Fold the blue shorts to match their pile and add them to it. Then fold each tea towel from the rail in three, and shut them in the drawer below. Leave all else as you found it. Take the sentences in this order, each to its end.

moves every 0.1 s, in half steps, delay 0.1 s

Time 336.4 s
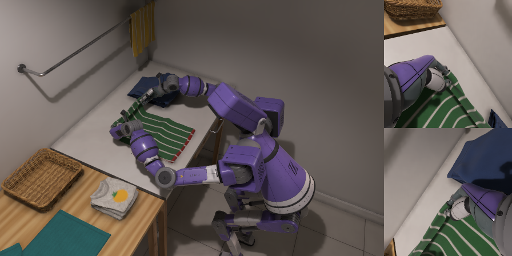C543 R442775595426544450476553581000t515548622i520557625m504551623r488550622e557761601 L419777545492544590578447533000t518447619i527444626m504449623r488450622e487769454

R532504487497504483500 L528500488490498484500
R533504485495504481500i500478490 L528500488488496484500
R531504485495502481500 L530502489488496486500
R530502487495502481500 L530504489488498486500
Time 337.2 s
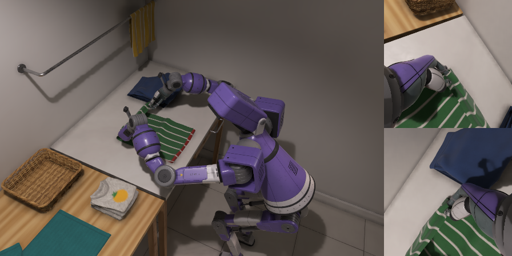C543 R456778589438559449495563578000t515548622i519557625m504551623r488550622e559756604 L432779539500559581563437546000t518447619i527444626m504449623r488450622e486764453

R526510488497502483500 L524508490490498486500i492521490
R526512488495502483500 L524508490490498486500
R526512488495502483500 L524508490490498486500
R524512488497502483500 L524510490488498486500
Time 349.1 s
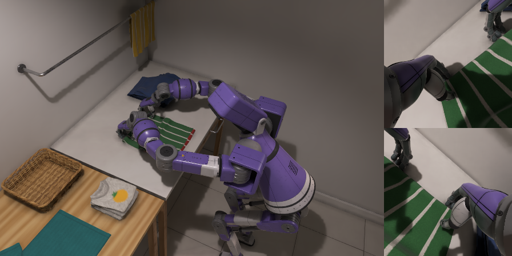C543 R450797588502600498405502530038t515521624i521574625m504574625r487571622e547749594 L430797545503600499584497445038t515479624i521425625m504426625r487429622e486749466

R504508499t502524494i499486497m501493498r500497500 L504508499t502477494i500515497m500507498r500503500
Rt503532488i499481495m501490497 Lt502479494i499514498m500507499
R502506498t503524491i500485496m500491498r500497500 L502506498t502478491i499514496m500509498r500503500
R502504498t501512495i500490497m500492499r500495500 L504506499t501486495i500510497m500508499r500505500
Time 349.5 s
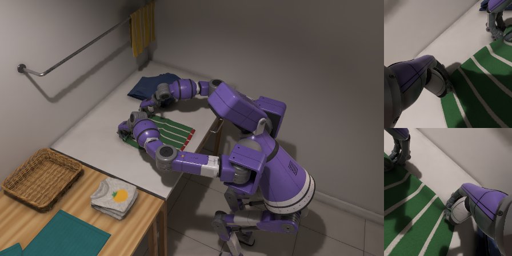C543 R451798587502600498405503530001t517546617i520560622m504564622r487568622e547749594 L430798545503600499584497445002t517455618i520440623m504435623r487432622e486749465

R505504497t501505499i500492499m500496501r500494500 Lt500494499i500507499r500506500
Rr500495500 L504506499t500496499r500505500
R502508498t500501501i500493499m500499501r500495500 Lt500498500i500506499m500503500r500504500
R502508498m500498501r500496500 L504508499t499499500r500504500
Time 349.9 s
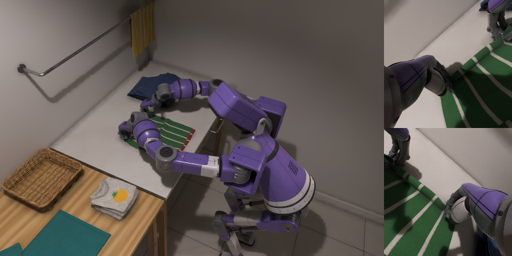C543 R451798587502600498405502530000t517546619i521560624m504561623r487561622e548749594 L431798544503600499584497445000t517454619i521440624m504439623r487439622e485749465

R505508497t499499501i500495499r500497500 Lt499500501i500505499m500502501
R505510497t500503500i500492498m500497500r500497500 L504508499t500493498i500509498m501504500
R504508499t500503500 L505508497r500502499
R504508499t501511496i499488496m500495498 Lt501485493i499514495m500507497
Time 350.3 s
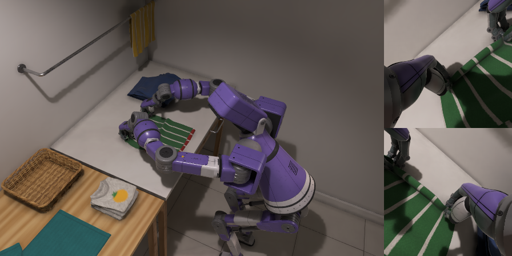C543 R452798587502600498405502530000t517546620i521559624m504559624r487557622e548749595 L431798544503600499584497445000t517455620i521441624m504441624r487442622e485749464

R504510499t501511495i499487496r500498499 L504510499t501485493r500503500
R504510499t502519490i499482493m500493497 L504510499t502480490i499517493m500508497
R504508499t502520490i499481493m500492497 L503508496t502479489i500519493
R504508499t502521489i498480492r500499500 L503508496m501508497
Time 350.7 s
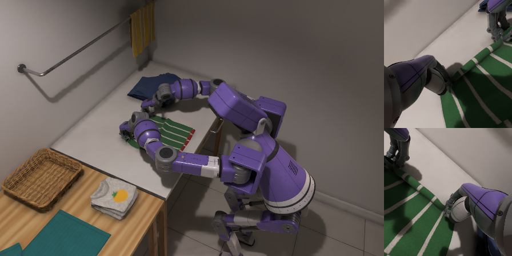C543 R452798587502600498405502530000t517547620i522559625m504558624r487555621e548749595 L432797544503600500584497445000t517454620i520440624m504442624r487445622e485749464

R505508497m501492497r500498500 L505508497t502478488i499520492m501509496r500501500
Rt503522488i499478491m501491496 Lt502477488i498520492r500502500
Rr500498500
Li499521491m500509496
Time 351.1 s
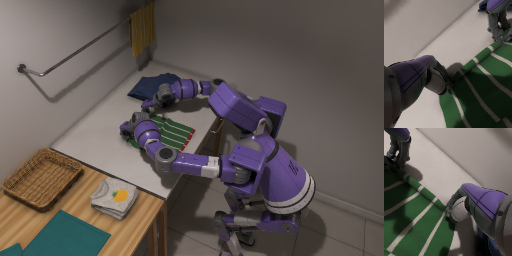C543 R453797586502600498405502530000t515547620i519559625m504557624r487553621e549749596 L432797544503600499584497445000t517454621i521440625m504443624r487446622e485749463

Rt504523488
Rr500499500 Lt503477487
Rm500490496 Li504521492m501509496
Rt504523487i500477490
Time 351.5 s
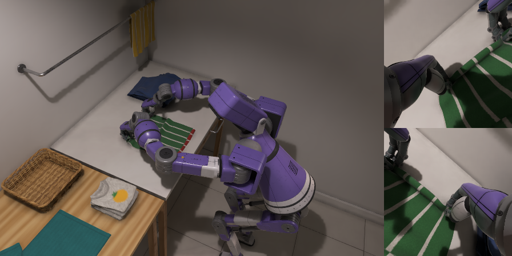C543 R453797586502600498405502530000t516547621i520559626m504557625r487552621e549749596 L433797544503600499583497445000t516454620i516441625m503443624r487447622e485749463

hold
Lt502476487m501509496r500501500
Rt503524487r500499500 Lt502476487i502522491
Ri498477490
Lm500510496
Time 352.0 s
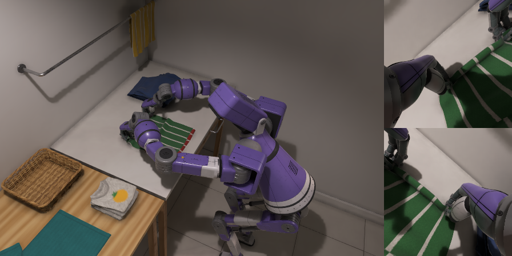C543 R453797586502600498405502530000t516547621i522559626m503556625r487551621e549749596 L432797544503600499584497445000t517454621i517441625m504444625r487447622e485749463

hold
R500506500500500498500m502490495 L500506498t503475487r500501500
R500502498 L500502498
R500496498m501490495 L500496500
